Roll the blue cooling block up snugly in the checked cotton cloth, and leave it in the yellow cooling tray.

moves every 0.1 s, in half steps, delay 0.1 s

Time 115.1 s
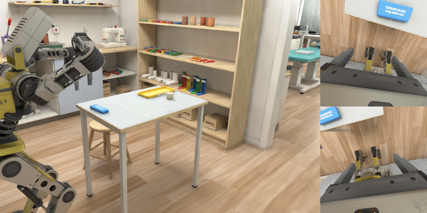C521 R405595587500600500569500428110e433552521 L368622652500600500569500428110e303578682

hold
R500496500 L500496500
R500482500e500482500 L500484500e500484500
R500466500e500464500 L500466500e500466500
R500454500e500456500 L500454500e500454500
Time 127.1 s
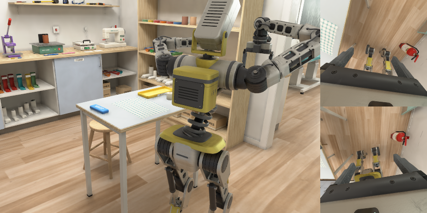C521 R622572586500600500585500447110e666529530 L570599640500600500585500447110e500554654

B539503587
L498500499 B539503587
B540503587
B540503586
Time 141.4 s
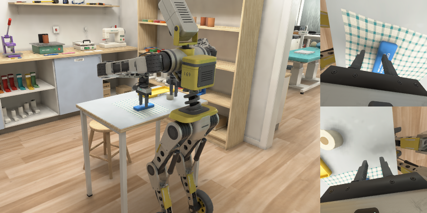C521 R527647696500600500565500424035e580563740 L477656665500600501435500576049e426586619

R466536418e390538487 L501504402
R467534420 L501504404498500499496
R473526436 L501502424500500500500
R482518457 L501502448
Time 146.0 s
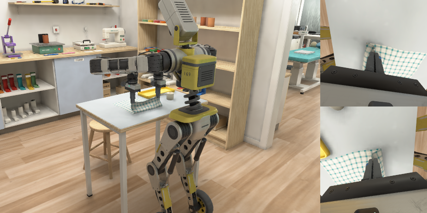C521 R498650698501600500565499424002e553567736 L457649664500600499435501576002e421578604

R461538544 L459542548
R466544538 L465548539
R480540526e485520494 L477544527
R490530513501500503510e491512496 L487534514500500500510e504508515
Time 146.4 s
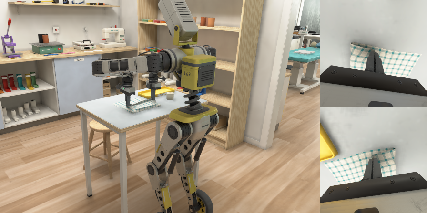C521 R492658705501600500565499424002e550571735 L451657672500600500435501576002e422581608

R496516505 L495518507e501500507
hold
R500502500500500500500 L500500500
hold
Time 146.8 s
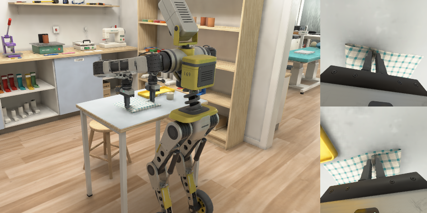C521 R491661707500600500565500424012e549573734 L450661673500600500435501576012e423582611

R500500500
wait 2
R493504506 L495504507
R486506516 L486506516
R475506528 L475506528
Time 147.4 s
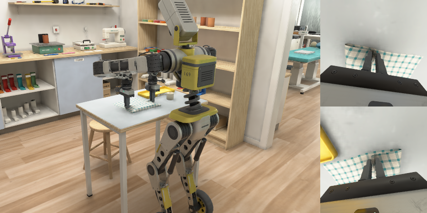C521 R491661707500600500565500424012e549573734 L449661674500600500435500576012e423582611

R465502539 L465502539
R455488552 L457488553
R449476563500500500511 L449476561502500501511
R442476568 L442478566
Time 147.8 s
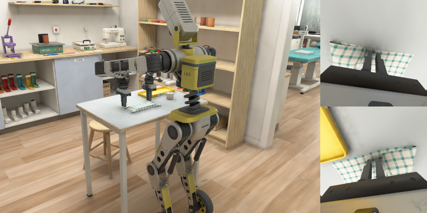C521 R482660717500600500565500424012e545574732 L441660684500600499435501576012e425582618

R438486571500500500513 L439486569500500500515
R435494574 L440492572
R437496573 L442496568
R450496559 L453498553
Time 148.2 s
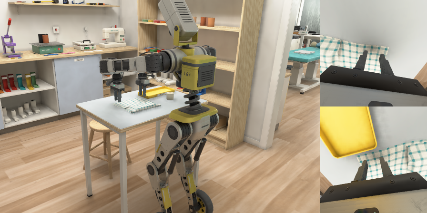C521 R470657731500600499565499424035e538577728 L430657697501600499436501576035e429583628

R467498540 L466498538
R484500521 L483500519
L495500507
hold
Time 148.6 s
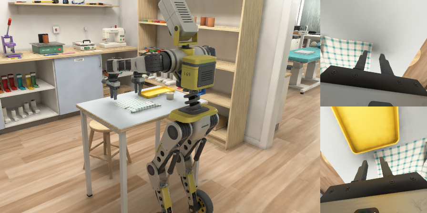C521 R463657740500600499565499424035e529581721 L422657705501600499435501576035e436584637

hold
R499512497 L504514491
R500526496498500499500 L511526481498500499500
R501536494 L511536479496500498500
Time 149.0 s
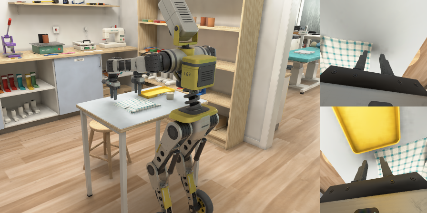C521 R463658740500600500565500424035e529581721 L423657705500600500436500576035e435584636

R501538494499500497500 L509538484
R501530498 L506532492
R501520498500500500493 L502520496500500500493
R501510498 L502512496
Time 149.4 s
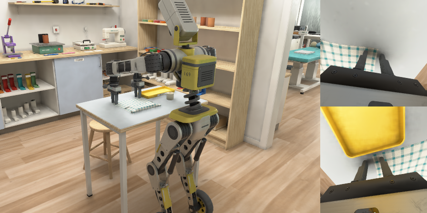C521 R463665739502600498565498424035e526586717 L424665702501600498435502576035e435587635

R504512495498500499479 L502512495498500499490
R505512493 L506512492499500497490
R508512492500500500493 L507512490500500500491
R511512490500500500493 L509512489500500500491
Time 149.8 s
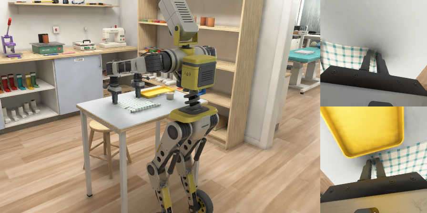C521 R463665738501600498565498424014e527586717 L425665701501600498435502576018e435588634

R510512491500500500495 L507512490498500499495
R508512492 L506512492
R507512494 L505512493
hold
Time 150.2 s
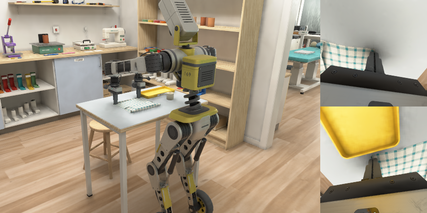C521 R464665736501600499565499424002e530585720 L426665699501600498436502576002e433587632

R503510497
R503500497 L502502496500500500500
R503490497500500500500 L502490495
R503478497502500501500 L502480496502500501500
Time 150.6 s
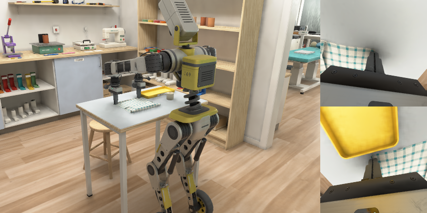C521 R465665736501600499565498424002e530585721 L427665699501600498436502576002e433587632

R505474498 L501474498504500502500
R503482499502500501500 L501482498
hold
hold
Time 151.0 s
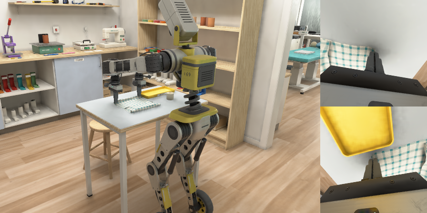C521 R466660735500600500565500424002e532581724 L427660698500600500436500577002e431585629

hold
R509484489 L508486491
R521464477 L519468478
R535442461 L531448463
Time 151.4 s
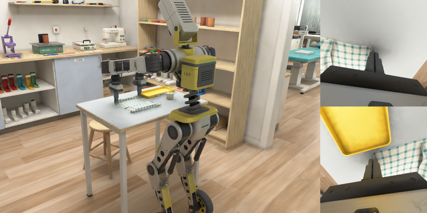C521 R467658734500600500565500424002e533580725 L428658697500600500436500577002e430584628

R545432448e548438534 L541438452
R553434438498500499500 L547440442498500499500
R558442432496500498500 L553450438497500497500
R565458426495500496500 L558462432495500496500
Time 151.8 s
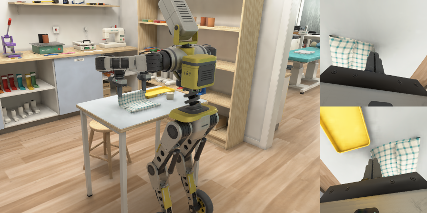C521 R477644722500600500565500424002e543568732 L437646686500600500436500577002e424577618

R569468421495500496500 L562472429495498496500
R571482418493500495500 L563484425493498495500
R569494417492500492500e523488508 L564496423492500494500
R569510417491500492500e512496503 L563510425491500492500
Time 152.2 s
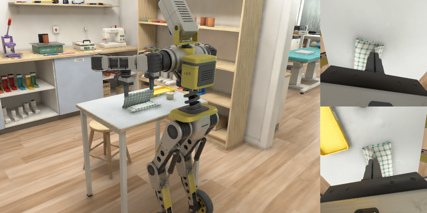C521 R493639703503600496565495424002e553562735 L452641669503600496435505576002e421574606

R568524419491500492500 L563522427491500492500e496510474
R566536424491500492500 L559532430491500492500e499510482
R561544431491500492500 L554540436491500492500
R553554438491500492500 L548548445491500492500
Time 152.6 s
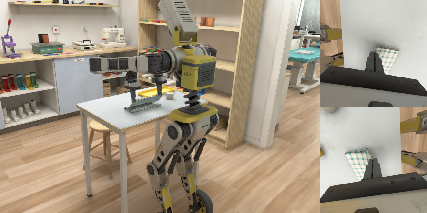C521 R505644688508599490564487425002e554563736 L463646655508599490436513576002e420576602

R546562446492500492500 L541554452492500494500
R536564459493500495500 L532558462493500495500
R526562470495500496500 L525556472495500496500
R515548485 L513544486497500497500
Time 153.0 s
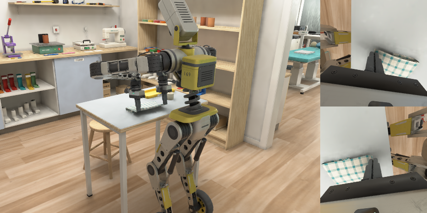C521 R514657678513598485564481425002e552572735 L472658646513598485437520575002e421582600

R507534494498500499510 L504532495498500499510
L498516499
R497506501
R497500501
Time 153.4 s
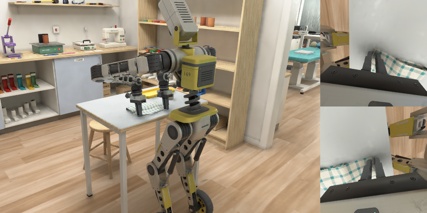C521 R516663676513598484563479425012e551578734 L473663644513598484437521575012e422586601

L500500500
hold
hold
R508502492 L508502492
R514500482 L515500485
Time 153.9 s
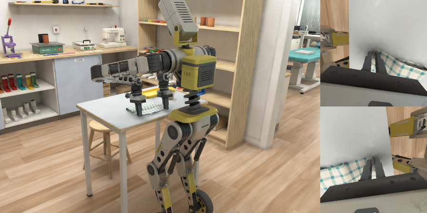C521 R516663676513598484563479426012e551578734 L473663644513598484437521575012e422586601

R519492478 L518492479
R512480481500500500509 L513480480500500500506
R489464495502500501500e489470500 L490462483502500501500
R461456509505500504524 L463448484505500504518
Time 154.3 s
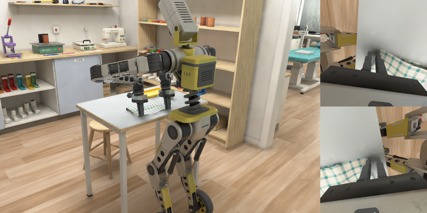C521 R518661672513598484564479426021e550578734 L476660640513598484437521575018e421586599

R429464517508500506500 L435450474508500506500
R411476520510500507520 L420456463509500508512
R402482520509500508500 L412462457509500508500
R402484520510500511520 L410464456509500508512
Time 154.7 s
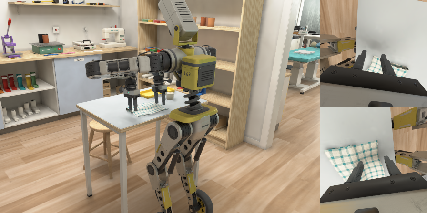C521 R500653677508599491564488424061e541571731 L459649633508599491436511576042e421576576

R403484521510500511500 L410462456509500508500
R406482520511500509509 L416464457509502510506
R424486515510500507500 L432472466508500508500
R446490509507500505500 L451480476507500505500
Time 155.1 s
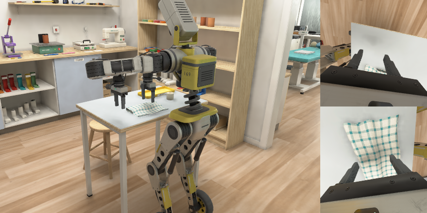C521 R482650680502600498565497424090e534570726 L443642625502600498436503576060e427572559

R473496506 L475490487503500503500
R492498503 L491496496
hold
hold
R498522504
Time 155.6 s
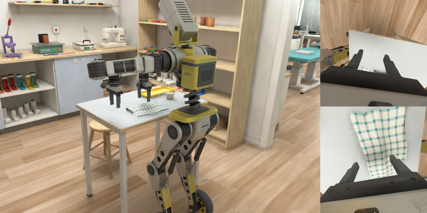C521 R477649681501600500565499424090e531570723 L438640623500600500435500576060e431571552

R499544508499502502500
R499558506
R498558504
R499548502
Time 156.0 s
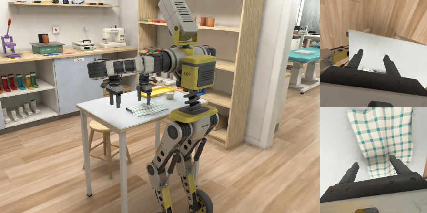C521 R477657683500600499564500423090e530574723 L438640623500600500435500576060e431571552

R500532500
R500516500
R500506500
hold
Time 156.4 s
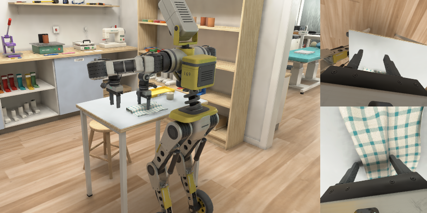C521 R477664683500600500564500423090e530579722 L438640623500600500435500576060e431571552

R500500500500500500460
R500500500500500500460
R500500500500500500470
hold
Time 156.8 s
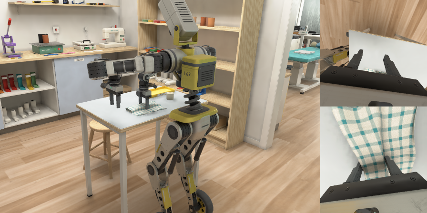C521 R477664683500600499564500423058e530579722 L438640623500600500435500576060e431571552

R500496500
R500480500
R499458502
R500432500e503454508
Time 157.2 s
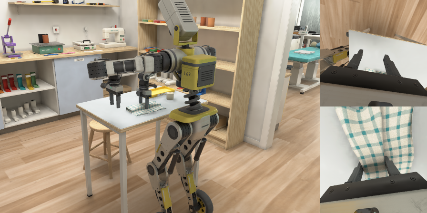C521 R477662683500600499564500423058e530576723 L438640623500600500435500576060e431571552

R500416500
R500424500
R500446500
R500472500
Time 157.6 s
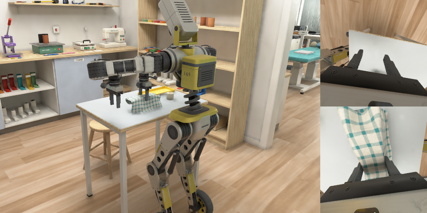C521 R477648683500600500564500423058e531568724 L438640623500600500435500576060e431571552

hold
R500498500
hold
hold
